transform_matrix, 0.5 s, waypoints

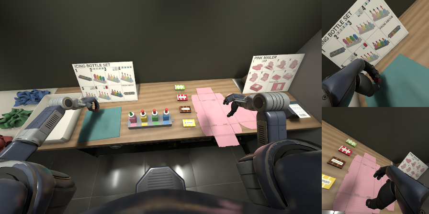R 410 -398 217, 0 0 -100, 97 -25 0, 68, tips 15 5 124, 24 88 125, 7 88 125, -10 41 66, -22 39 59. L 555 414 90, 0 1 -100, -99 15 0, 10, tips 15 -32 124, 24 -56 125, 6 -59 125, -10 -40 62, -21 -39 56. Base. Camera 105 -4 709, 57 -4 -82, -7 -100 0
right matrix: 0.254 0.967 -0.003 0.410 0.967 -0.254 -0.003 -0.398 -0.003 -0.002 -1.000 0.217; gripper: 0.068; thumb: 0.015 0.005 0.124; index: 0.024 0.088 0.125; middle: 0.007 0.088 0.125; ring: -0.010 0.041 0.066; little: -0.022 0.039 0.059
left matrix: -0.153 -0.988 0.000 0.555 -0.988 0.153 0.005 0.414 -0.005 0.001 -1.000 0.090; gripper: 0.010; thumb: 0.015 -0.032 0.124; index: 0.024 -0.056 0.125; middle: 0.006 -0.059 0.125; ring: -0.010 -0.040 0.062; little: -0.021 -0.039 0.056
base: 0.000 0.000 0.000

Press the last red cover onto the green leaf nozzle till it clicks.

right matrix: 0.254 0.967 -0.003 0.410 0.967 -0.254 -0.002 -0.399 -0.003 -0.002 -1.000 0.217; ring: -0.010 0.041 0.065; little: -0.021 0.040 0.059
left matrix: -0.145 -0.989 -0.001 0.523 -0.989 0.145 -0.004 0.311 0.004 0.001 -1.000 0.149; gripper: 0.000; thumb: 0.016 -0.043 0.121; index: 0.022 -0.051 0.123; middle: 0.006 -0.054 0.123; ring: -0.010 -0.040 0.058; little: -0.021 -0.041 0.052
